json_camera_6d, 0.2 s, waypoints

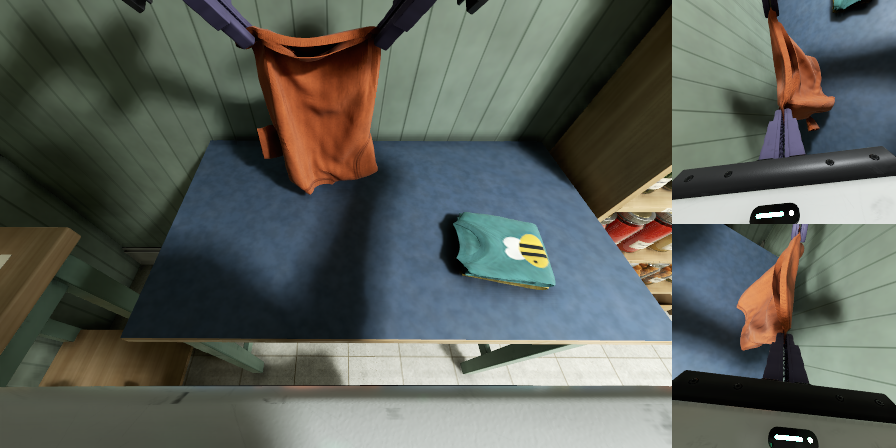R 72 -278 381, -47 11 88, 1 -99 12, 3. L -136 -280 382, 47 11 87, 0 99 -12, 3. Base. Head 0 54. Camera 479, 0 -58 -81
{"right": {"position": [0.072, -0.278, 0.381], "rotation": [-0.885, -0.063, -0.462, 0.006, -0.992, 0.124], "gripper": 0.003}, "left": {"position": [-0.136, -0.280, 0.382], "rotation": [0.881, -0.059, -0.469, 0.001, 0.992, -0.123], "gripper": 0.003}, "base": [0.000, 0.000, 0.000], "head": [-0.002, 0.950]}

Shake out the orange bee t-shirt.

{"right": {"position": [0.071, -0.251, 0.383], "rotation": [-0.883, -0.061, -0.466, -0.002, -0.991, 0.133], "gripper": 0.001}, "left": {"position": [-0.137, -0.253, 0.384], "rotation": [0.880, -0.058, -0.471, -0.001, 0.992, -0.125], "gripper": 0.000}, "base": [0.000, 0.000, 0.000], "head": [-0.001, 0.950]}
